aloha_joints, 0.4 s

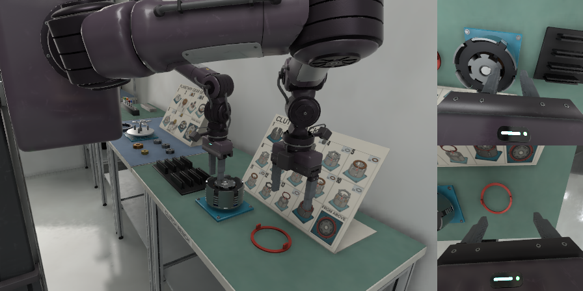R joints 103 50 -116 103 -73 5 -41, 476 -253 162, 0 0 -100, 4 -100 0, 88. L joints 91 19 -111 93 -68 -1 -16, 459 50 97, 1 -2 -100, -1 100 -2, 38. Torso joints 870. Base. Camera -11 -661 495, 52 78 -33, 84 -54 3
[1.580, 0.333, -1.941, 1.622, -1.184, -0.015, -0.272, 0.35, 1.806, 0.873, -2.025, 1.789, -1.271, 0.083, -0.716, 0.80, 0.870, 0.000, 0.000, 0.000]

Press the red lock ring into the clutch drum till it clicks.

[1.635, 0.383, -1.924, 1.688, -1.217, 0.016, -0.259, 0.35, 1.812, 0.874, -2.023, 1.793, -1.277, 0.087, -0.714, 0.80, 0.867, 0.000, 0.000, 0.000]
